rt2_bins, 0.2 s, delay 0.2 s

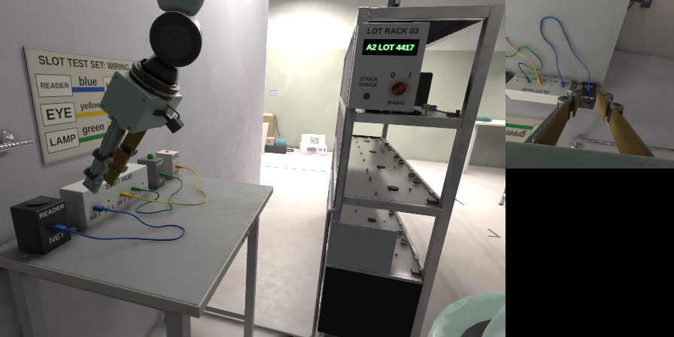R 699 -315 207, 56 0 -83, 0 100 0, 40. Base. Camera 234 176 418, 24 -93 -29, -96 -27 4

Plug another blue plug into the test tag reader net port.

1 128 128 128 128 128 128 197 128 128 128
